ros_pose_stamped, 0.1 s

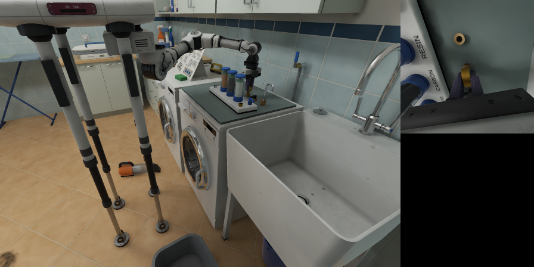R 774 -87 914, 0 0 -100, 100 4 0, 15. Base. Camera 78 -1023 1307, 31 78 -53, 93 -38 -1
pose: {position: {x: 0.7744, y: -0.0867, z: 0.9138}, orientation: {x: 0.692, y: 0.722, z: -0.001, w: 0.000}}
gripper: {position: 0.0153}
base: {forward: 0.0000, left: 0.0000, turn_left: 0.000}

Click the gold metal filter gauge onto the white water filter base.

pose: {position: {x: 0.7740, y: -0.0873, z: 0.9270}, orientation: {x: 0.695, y: 0.719, z: -0.002, w: -0.001}}
gripper: {position: 0.0000}
base: {forward: -0.0001, left: 0.0000, turn_left: 0.000}
